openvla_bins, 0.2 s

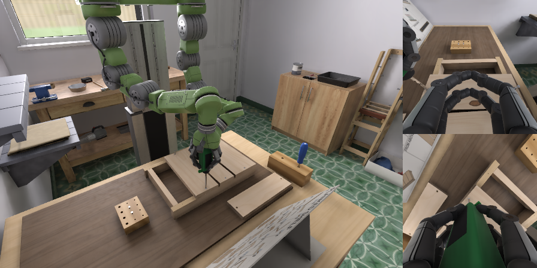R 17 112 775, -1 85 53, -96 -15 22, 18, tips 21 -16 144, 18 19 146, -18 16 145, -18 -17 145. L -32 78 896, -70 72 -6, -51 -44 74, 0, tips 18 7 143, 18 -3 144, -18 -5 143, -18 5 143. Base. Camera 700, -1 -86 -52

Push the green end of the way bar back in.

128 127 127 128 128 128 6 128 128 128 128 128 128 128 128 128 128 128 128 128 128 128 128 128 128 0 128 139 135 128 114 140 128 114 139 128 142 139 128 128 128
